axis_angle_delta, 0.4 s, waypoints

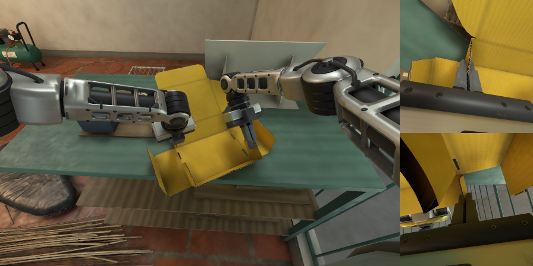R 416 -251 886, -75 -16 -64, 22 -98 -1, 2. L 496 -7 883, 37 8 -93, 22 -98 0, 2. Base. Head -12 49. Camera 116 -16 1331, 65 -14 -75, -21 -98 0

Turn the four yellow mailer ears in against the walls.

right position: 0.1 0.0 -0.6; rotation: -0.59 0.80 -0.13 2.1; gripper: 4.2
left position: -0.1 -0.1 0.0; rotation: 0.00 -0.98 0.20 0.1; gripper: 0.0
